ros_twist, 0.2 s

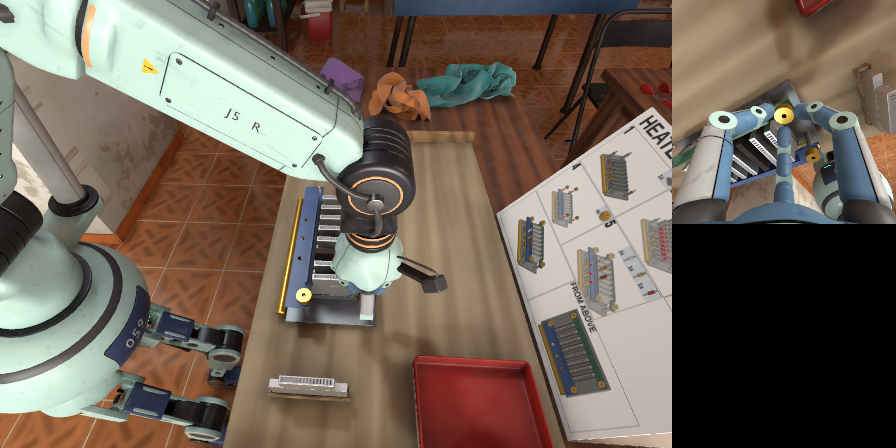R 506 -5 100, 0 0 -100, -87 -49 0, 26, tips 0 -21 147, 18 11 146, -18 10 146. Base. Camera 488 -250 566, -6 63 -77, 100 5 -3

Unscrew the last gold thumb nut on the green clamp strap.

twist: {linear: {x: 0.000, y: 0.000, z: -0.016}, angular: {x: 0.00, y: 0.00, z: -1.07}}
gripper: {position: 0.026}
thumb: {thumb_x: 0.000, thumb_y: 0.000, thumb_z: 0.000}
index: {index_x: 0.000, index_y: 0.000, index_z: 0.000}
middle: {middle_x: 0.000, middle_y: 0.000, middle_z: 0.000}
cmd_vel: {linear: {x: 0.000, y: 0.000}, angular: {z: 0.00}}
